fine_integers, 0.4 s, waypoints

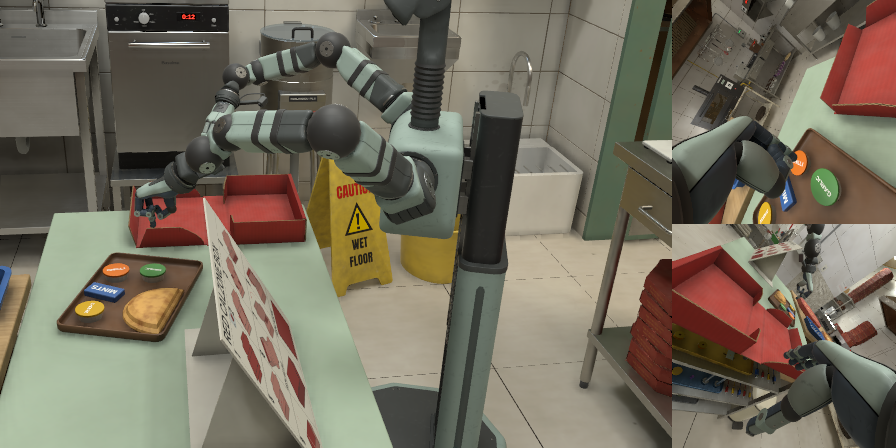R 568 -184 956, 4 20 -98, 15 97 21, 81, tips 12 -11 103, 18 89 104, 3 89 105, -11 90 102. L 568 304 974, 12 4 -99, -98 13 -11, 0, tips 18 -37 67, 15 -40 104, 5 -37 63, -9 -34 56. Base. Camera 42 1640 1674, 11 -89 -44, -99 -14 5
56801,-18387,95630,2327,30928,3206,8060,1245,-1058,10295,1802,8926,10418,313,8944,10526,-1065,9029,10232,56761,30381,97394,-19963,22697,-730,0,1776,-3691,6741,1452,-3963,10443,478,-3654,6301,-862,-3425,5576,0,0,0

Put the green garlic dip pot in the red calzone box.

56788,-18378,95638,2327,30927,3205,8060,1253,-980,10341,1792,8907,10438,320,8944,10518,-1057,8942,10231,56465,31711,96852,-14405,27418,-281,0,1760,-3700,6792,1413,-4053,10506,476,-3653,6292,-860,-3426,5566,-1,5,-4
